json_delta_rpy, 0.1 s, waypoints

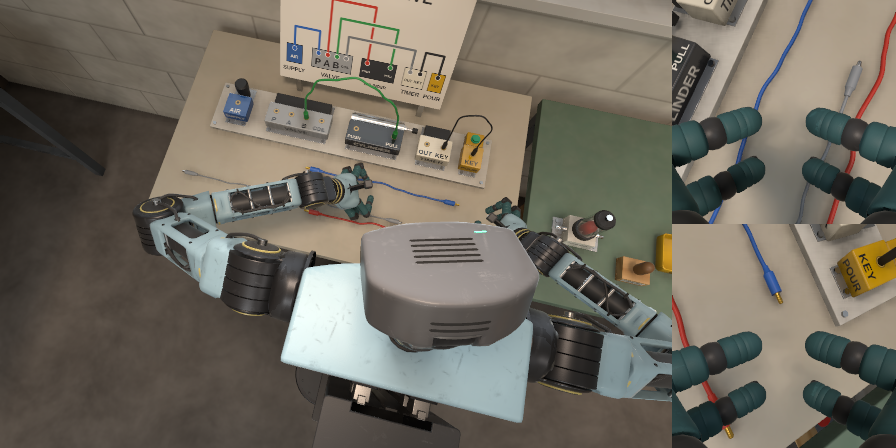R 391 -199 95, 51 39 -77, 84 -42 34, 23, tips 19 -20 109, 19 20 109, -19 20 109, -19 -20 109. L 391 103 94, 40 -53 -75, -90 -37 -22, 24, tips 19 20 109, 19 -20 109, -19 -20 109, -19 20 109. Base. Camera 2 93 1136, 27 6 -96, 24 -97 0

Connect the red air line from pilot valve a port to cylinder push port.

{"right": {"position": {"x": -23.3, "y": -4.1, "z": -10.4}, "rotation": {"roll": -15.6, "pitch": 5.1, "yaw": 1.3}, "thumb": {"thumb_x": 0.0, "thumb_y": 0.0, "thumb_z": 0.1}, "index": {"index_x": 0.0, "index_y": -0.2, "index_z": -0.1}, "middle": {"middle_x": 0.0, "middle_y": 0.1, "middle_z": -0.1}, "ring": {"ring_x": 0.0, "ring_y": -0.8, "ring_z": 0.4}}, "left": {"position": {"x": -23.2, "y": 38.8, "z": -10.0}, "rotation": {"roll": 12.1, "pitch": 7.6, "yaw": -5.7}, "thumb": {"thumb_x": 0.0, "thumb_y": 0.4, "thumb_z": 0.1}, "index": {"index_x": 0.0, "index_y": 0.5, "index_z": -0.4}, "middle": {"middle_x": 0.0, "middle_y": -0.1, "middle_z": -0.5}, "ring": {"ring_x": 0.0, "ring_y": 0.9, "ring_z": 0.0}}, "base": {"forward": 0.0, "left": 0.1, "turn_left": 0.0}}
